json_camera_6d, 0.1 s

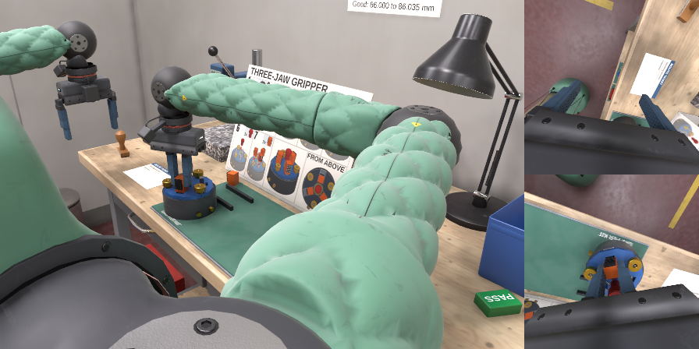R -181 12 975, 0 91 42, -94 -14 31, 21. L -417 -112 1064, 1 91 42, 74 -28 61, 105. Camera 508, 0 -91 -41
{"right": {"position": [-0.181, 0.012, 0.975], "rotation": [-0.340, 0.392, -0.855, -0.941, -0.141, 0.309], "gripper": 0.021}, "left": {"position": [-0.417, -0.112, 1.064], "rotation": [-0.669, -0.309, 0.676, 0.743, -0.285, 0.605], "gripper": 0.105}}

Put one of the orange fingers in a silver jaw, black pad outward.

{"right": {"position": [-0.182, 0.012, 0.975], "rotation": [-0.340, 0.391, -0.856, -0.941, -0.140, 0.309], "gripper": 0.036}, "left": {"position": [-0.417, -0.112, 1.064], "rotation": [-0.669, -0.309, 0.676, 0.743, -0.284, 0.606], "gripper": 0.105}}
